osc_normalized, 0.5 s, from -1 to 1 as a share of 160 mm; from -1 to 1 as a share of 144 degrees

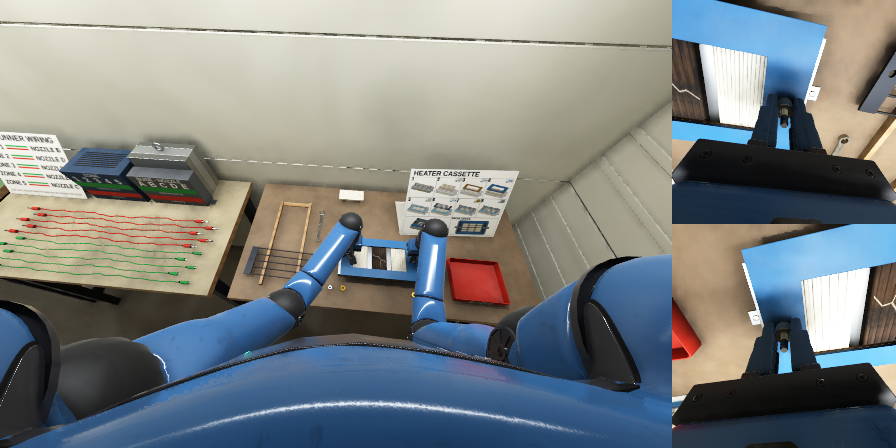R 432 -339 69, 0 -1 -100, 16 99 -1, 19. L 474 -78 70, 0 0 -100, 16 99 0, 19. Base. Camera 99 -5 897, 53 -4 -85, -7 -100 0

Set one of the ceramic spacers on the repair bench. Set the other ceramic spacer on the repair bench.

[-0.002, 0.002, 0.229, 0.000, 0.000, 0.000, 0.81, 0.000, -0.001, 0.234, 0.000, 0.000, 0.000, 0.81, 0.000, 0.000, 0.000]
